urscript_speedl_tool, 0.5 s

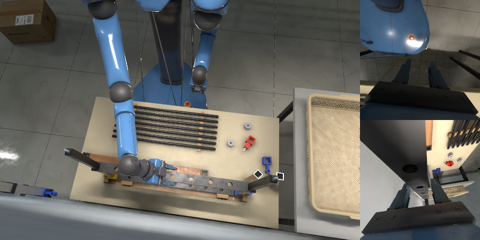R -49 1086 137, 66 74 -9, 14 0 99, 54. L 85 1379 674, 2 100 6, 98 0 -21, 46. Base. Camera 2010, -1 94 33, 100 2 0

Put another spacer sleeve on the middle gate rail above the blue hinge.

speedl(in_tool([-0.065, 0.004, -0.080, 0.04, 0.01, 0.02]), a=5) # right
rq_move(109) # right
speedl(in_tool([-0.118, 0.069, -0.049, -0.22, -0.27, -0.29]), a=5) # left
rq_move(131) # left
set_base([0.000, 0.000, 0.000])
